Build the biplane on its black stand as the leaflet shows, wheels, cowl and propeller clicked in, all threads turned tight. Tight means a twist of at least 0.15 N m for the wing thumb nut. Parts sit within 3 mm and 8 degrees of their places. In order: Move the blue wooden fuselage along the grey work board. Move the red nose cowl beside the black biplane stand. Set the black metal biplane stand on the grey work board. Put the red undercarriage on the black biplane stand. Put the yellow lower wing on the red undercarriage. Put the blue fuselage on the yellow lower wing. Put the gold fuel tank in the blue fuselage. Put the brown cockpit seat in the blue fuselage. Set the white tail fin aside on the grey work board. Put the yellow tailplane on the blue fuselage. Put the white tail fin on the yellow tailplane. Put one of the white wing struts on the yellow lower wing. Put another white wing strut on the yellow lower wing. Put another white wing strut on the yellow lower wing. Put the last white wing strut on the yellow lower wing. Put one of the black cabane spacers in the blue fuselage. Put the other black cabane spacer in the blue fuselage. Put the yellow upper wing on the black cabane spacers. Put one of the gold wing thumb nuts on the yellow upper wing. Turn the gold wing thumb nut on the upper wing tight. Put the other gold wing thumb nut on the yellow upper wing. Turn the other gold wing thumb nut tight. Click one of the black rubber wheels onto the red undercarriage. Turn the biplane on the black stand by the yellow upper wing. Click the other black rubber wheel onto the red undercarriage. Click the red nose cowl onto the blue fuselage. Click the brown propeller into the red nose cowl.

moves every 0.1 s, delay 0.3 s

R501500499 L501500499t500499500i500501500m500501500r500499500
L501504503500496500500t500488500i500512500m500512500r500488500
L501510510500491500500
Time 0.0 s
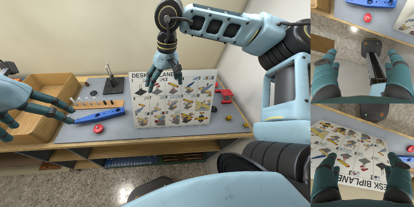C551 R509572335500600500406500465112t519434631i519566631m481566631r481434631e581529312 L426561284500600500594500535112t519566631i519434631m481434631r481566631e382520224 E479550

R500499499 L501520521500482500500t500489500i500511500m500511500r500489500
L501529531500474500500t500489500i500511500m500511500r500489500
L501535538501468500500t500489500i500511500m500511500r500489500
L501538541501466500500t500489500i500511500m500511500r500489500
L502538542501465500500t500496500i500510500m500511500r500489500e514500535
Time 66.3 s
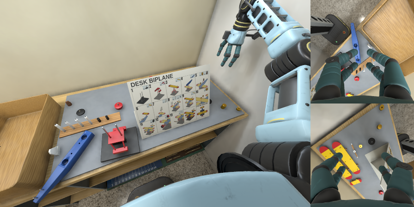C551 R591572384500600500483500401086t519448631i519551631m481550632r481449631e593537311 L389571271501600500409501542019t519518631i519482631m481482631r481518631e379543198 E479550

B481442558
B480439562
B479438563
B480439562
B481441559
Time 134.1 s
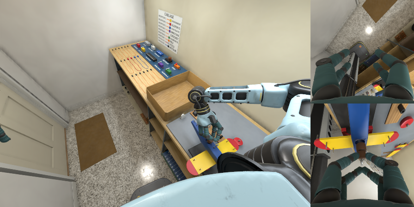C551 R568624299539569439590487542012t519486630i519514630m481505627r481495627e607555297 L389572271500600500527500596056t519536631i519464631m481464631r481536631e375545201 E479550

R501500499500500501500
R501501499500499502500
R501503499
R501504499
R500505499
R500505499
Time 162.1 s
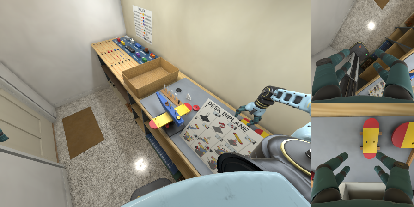C550 R644650338499600500558501419063t519460631i519539631m481539631r481461631e616555280 L389571271500600500527500596056t519536631i519464631m481464631r481536631e375544201 E479550

R500504499501500499500
hold
hold
R499499499500500500500
R499501499
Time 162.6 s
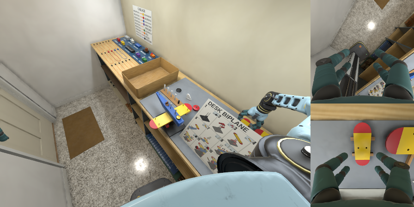C551 R647655336500600500559500419063t519460631i519539631m481540631r481460631e616556281 L389571271500600500527500596056t519536631i519464631m481464631r481536631e375544201 E479550

R500507499
R500514499
R500521499
R500524499
R500522498
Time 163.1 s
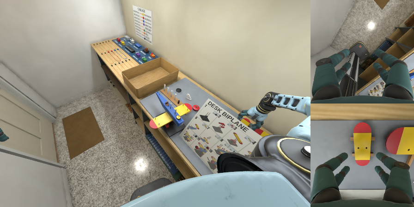C551 R647656336500600500559500419063t519460631i519539631m481540631r481460631e615557283 L389571271500600500527500596056t519536631i519464631m481464631r481536631e375544201 E479550

R500517498
R500509498
hold
R499500499
hold
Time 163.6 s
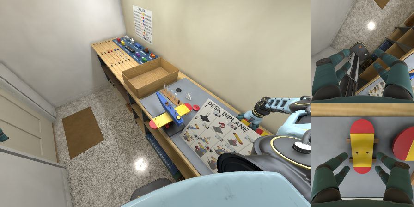C551 R647666336500600500559500419063t519460631i519540631m481540631r481460631e611563289 L389571271500600500527500596056t519536631i519464631m481464631r481536631e375544201 E479550

hold
Rt500506500i500494500m500494500r500506500
Rt500512500i500488500m500488500r500512500
Rt500512500i500488500m500488500r500512500
Rt500504500i500494499m500494499r500506499
Rt500515496i500476493m500476493r500524493
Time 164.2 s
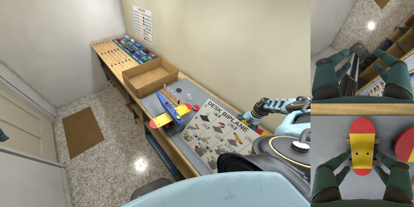C551 R647666336500600500559500419053t519466631i519535631m481535631r481465631e611563289 L389571271500600500527500596056t519536631i519464631m481464631r481536631e375544201 E479550

Rt500528489i500458480m500458481r500541481
Rt500535484i500450470m500451471r500550471
Rt500533485i500451472m500452472r500547473
Rt500531487i500452473m500453474r500545475
Rt500530488i500454475m500454475r500544476
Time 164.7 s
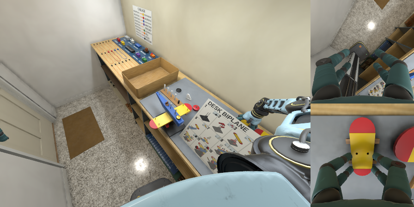C551 R647666336500600500559500419041t519472630i519529631m481529631r481472630e611563289 L389571271500600500527500596056t519536631i519464631m481464631r481536631e375544201 E479550

Rt500529488i500455476m500455476r500543477
Rt499529489i500455477m500456477r500543478
Rt499528489r500542478
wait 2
R499486500i500456477m500457478r500542479
R494472502
R478461512499501503500
R461457523499501505500
R448458531499502506500
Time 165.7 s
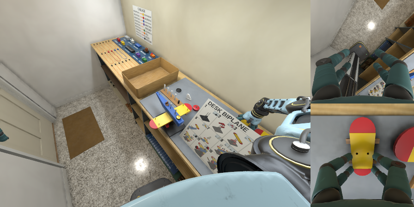C551 R647665336500600500559500419041t518472630i519529631m481529631r481472630e611562288 L389571271500600500527500596056t519536631i519464631m481464631r481536631e375544201 E479550

R442461536499502507500
R439463537498502508500
R438465537498502508500
R437466535498502507500
R435468533498501506500
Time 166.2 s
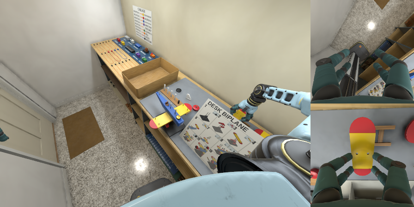C550 R628646348493600499557503418041t518472630i519529631m481529631r481472630e614555285 L389571271500600500527500596056t519536631i519464631m481464631r481536631e375544201 E479550

R432470530498501506500
R430472528498501505500
R430474527497501505500
R429474526497500504500
R429474523497500503500e471494531
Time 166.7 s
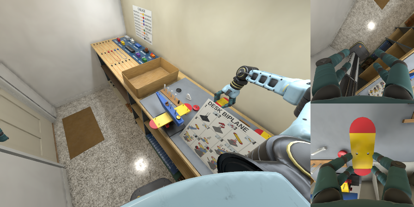C551 R600632364483598496554506416041t518472630i519529631m481529631r481472630e609555294 L389571271500600500527500596056t519536631i519464631m481464631r481536631e375544201 E479550

R428474519498500502500e470491530
R427473515498501501500
R426473512498501500500
R425473508498500498500
R424476504499500497500
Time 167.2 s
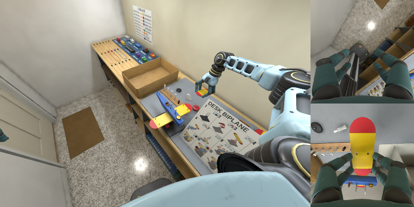C551 R568621375479597492553505416041t518472630i519529631m481529631r481472630e597552307 L389571271500600500527500596056t519536631i519464631m481464631r481536631e375544200 E479550

R423479499501501495500
R423485494502501493500
R425500488504502491500
R430516483506503490500
R441530482507503490500
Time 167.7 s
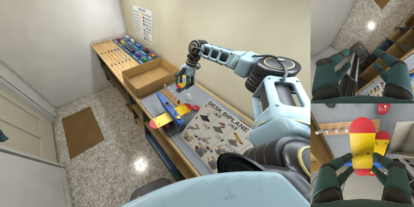C551 R535611378484598490553500415041t518472630i519529631m481529631r481472630e580548317 L389571271500600500527500596056t519536631i519464631m481464631r481536631e375544200 E479550

R455535483506502492500
R473533488504501495500
R488527493502501497500
R497516497
hold
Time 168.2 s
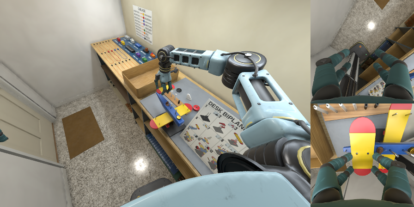C551 R509620372499600498550499413041t518472630i519529631m481529631r481472630e564551322 L389571270500600500527500596056t519536631i519464631m481464631r481536631e376544201 E479550

hold
hold
hold
hold
R502500499
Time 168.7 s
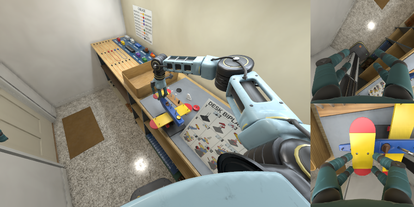C551 R506626371500600499549499413041t518472630i519529631m481529631r481472630e562552322 L389571270500600500527500596056t519536631i519464631m481464631r481536631e375544200 E479550

R503500499
hold
R502499499
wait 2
R497500506
R493501513500500501500t500527490
R488503520
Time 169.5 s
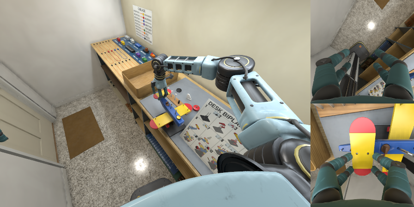C551 R507626371500600499549499413041t518472630i519529631m481529631r481472630e563552322 L389571270500600500527500596056t519536631i519464631m481464631r481536631e375544200 E479550

R486505522
R489506518
R494507511
R498505504
R500502500501500501500
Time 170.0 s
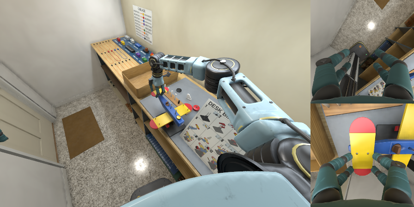C551 R502627379500600499549499413041t518472630i519529631m481529631r481472630e551556322 L389571270500600500527500596056t519536631i519464631m481464631r481536631e376544200 E479550

R502500499
hold
hold
R501500499
R501501499500499500500
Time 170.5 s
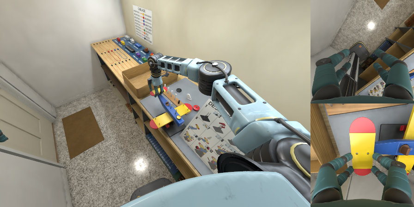C551 R501629380499600499549500413041t518472630i519529631m481529631r481472630e549557322 L389571270500600500527500596056t519536631i519464631m481464631r481536631e375544200 E479550

R501503499
R501504499
R502505499
R502505499
R501505499
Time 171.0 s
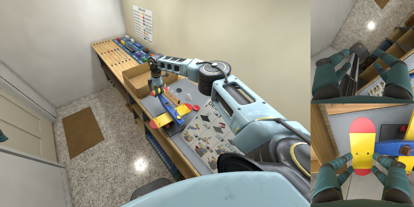C551 R501630380499600499550500413041t518472630i519529631m481529631r481472630e549557322 L389571270500600500527500596056t519536631i519464631m481464631r481536631e376544200 E479550

R501505499
R501506498
R501507498
R501506499
hold
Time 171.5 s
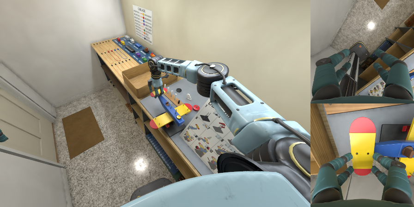C551 R501632381499600499550500413041t518472630i519529631m481529631r481472630e548559322 L389571270500600500527500596056t519536631i519464631m481464631r481536631e375544201 E479550

hold
hold
hold
Rt500521494i499465486m499465486r499533487
Rt500507498i500487497m500487497r500512497
Rt500499500i500501500m500501500r500499500
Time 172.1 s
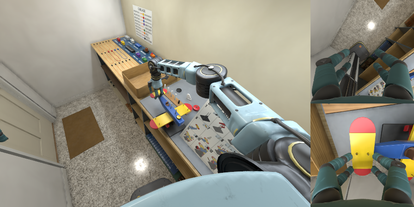C551 R501634380499600499550500413041t518472630i519529631m481529631r481472630e547560322 L389571270500600500527500596056t519536631i519464631m481464631r481536631e375544201 E479550

Rt500497500i500503500m500503500r500497500
Rt500496500i500505500m500505500r500495500
Rt500492501i500507500m500508500r500491500
Ri500508500r500493500
Ri500507500m500504500
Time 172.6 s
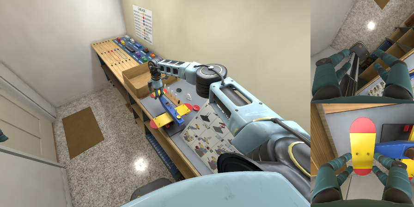C551 R501634380499600499550500413048t519469630i519533631m481532631r481469630e547559322 L389571270500600500527500596056t519536631i519464631m481464631r481536631e375544201 E479550

R502500498500500500500i500505500m500501500
hold
hold
hold
hold
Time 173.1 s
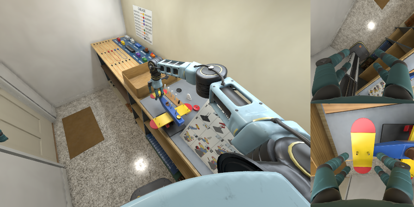C551 R501634380499600499550500413062t519462631i519540631m481538631r481462631e548559322 L389571270500600500527500596056t519536631i519464631m481464631r481536631e376544200 E479550

Ri500500501r500500501
hold
hold
Ri500499500
R502501499i500499500
hold
Ri500499500
Ri500498500
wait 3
Ri500498500
hold
Ri500497500
hold
Ri500497501
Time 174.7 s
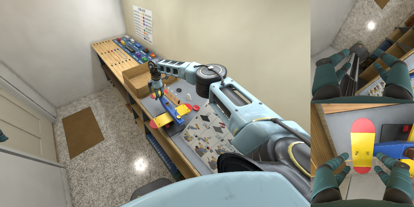C551 R502634380500600499550499413060t519462631i519539631m481538631r481462631e547560322 L389571271500600500527500596056t519536631i519464631m481464631r481536631e375544201 E479550

hold
hold
Ri500497500
hold
hold
Ri500497500
hold
Ri500497500
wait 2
Ri500497500
hold
Ri500497500
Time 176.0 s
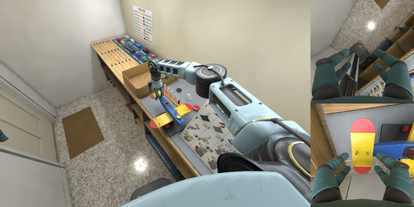C551 R502634380500600499550499413059t519462631i519538631m481538631r481462631e547560322 L389571271500600500527500596056t519536631i519464631m481464631r481536631e375544201 E479550

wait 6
Ri500498500
hold
hold
hold
hold
R501487499i500499500
R501474499
R501468499i500501500
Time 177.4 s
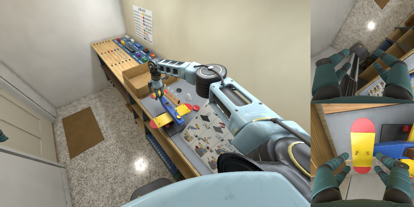C551 R502634380500600499550499413059t519462631i519537631m481538631r481462631e547560322 L389571271500600500527500596056t519536631i519464631m481464631r481536631e375544201 E479550

R501471498
R502482498
hold
hold
R501499499
